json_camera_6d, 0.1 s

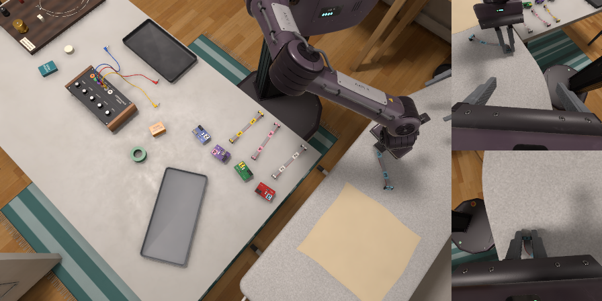R 507 -27 967, 34 6 94, 59 76 -26, 16. L 640 -151 914, -69 39 61, -24 -92 31, 110. Camera 1022, 1 -32 -95
{"right": {"position": [0.507, -0.027, 0.967], "rotation": [0.733, -0.642, -0.222, 0.591, 0.764, -0.259], "gripper": 0.016}, "left": {"position": [0.640, -0.151, 0.914], "rotation": [-0.681, -0.065, -0.729, -0.244, -0.919, 0.310], "gripper": 0.110}}

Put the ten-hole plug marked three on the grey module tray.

{"right": {"position": [0.507, -0.027, 0.968], "rotation": [0.733, -0.643, -0.223, 0.591, 0.764, -0.261], "gripper": 0.000}, "left": {"position": [0.640, -0.151, 0.914], "rotation": [-0.681, -0.065, -0.729, -0.244, -0.919, 0.310], "gripper": 0.110}}
